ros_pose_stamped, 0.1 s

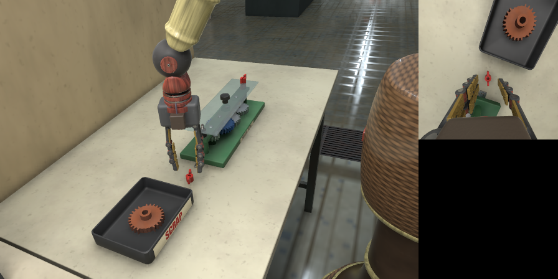R 555 316 61, 0 0 -100, 84 54 0, 50. Base. Camera 83 808 571, 52 -65 -55, -81 -58 -8
pose: {position: {x: 0.5545, y: 0.3164, z: 0.0613}, orientation: {x: 0.478, y: 0.879, z: -0.001, w: 0.002}}
gripper: {position: 0.0497}
base: {forward: 0.0000, left: 0.0000, turn_left: 0.000}

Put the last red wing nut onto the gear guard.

pose: {position: {x: 0.5542, y: 0.3158, z: 0.0528}, orientation: {x: 0.479, y: 0.878, z: 0.001, w: 0.003}}
base: {forward: 0.0001, left: 0.0001, turn_left: 0.000}
